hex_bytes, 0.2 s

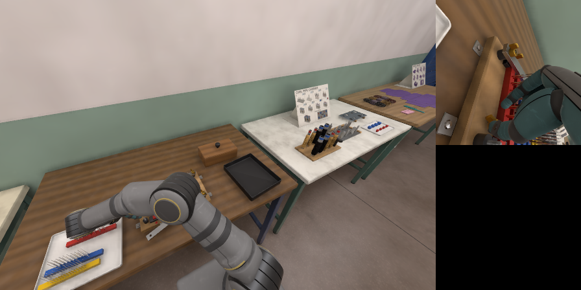R -311 597 319, 42 90 8, -7 -6 100, 12, tips 13 22 105, 13 56 106, 6 37 62. Base. Head -26 38. Camera 652, 0 62 78, 100 0 0

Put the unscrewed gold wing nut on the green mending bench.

8067FE86A7DA7FB7F8F1380E83C7E780D7C17E8800800800800800800800800
